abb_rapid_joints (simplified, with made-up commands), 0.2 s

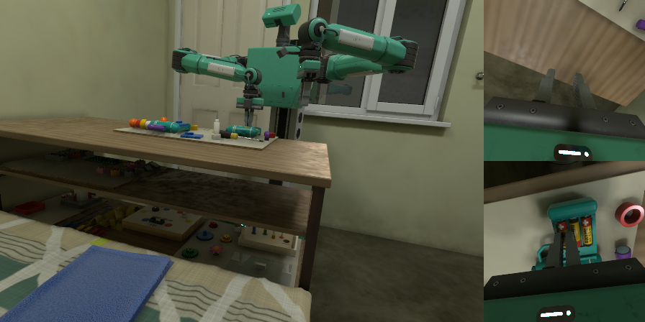R joints 88 13 -100 111 84 -81 -95, 432 45 812, 1 0 -100, -25 97 0, 5. L joints 94 56 -89 98 93 -94 -18, 599 339 930, -1 0 -100, -87 -50 1, 30. Torso joints 537. Camera 1447 623 921, -84 -49 -23, -52 85 8
T_ROB_R: MoveAbsJ [88.0,13.0,-99.7,111.4,83.8,-81.1,-95.3], v10, fine, tool0;
T_ROB_R: g_MoveTo 5.1;
T_ROB_L: MoveAbsJ [94.1,56.1,-89.0,98.0,93.2,-94.2,-17.9], v10, fine, tool0;
T_ROB_L: g_MoveTo 30.0;
Set_torso [537.0];

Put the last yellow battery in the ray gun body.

T_ROB_R: MoveAbsJ [89.1,13.8,-98.4,110.8,85.5,-82.2,-94.0], v30, fine, tool0;
T_ROB_R: g_MoveTo 34.1;
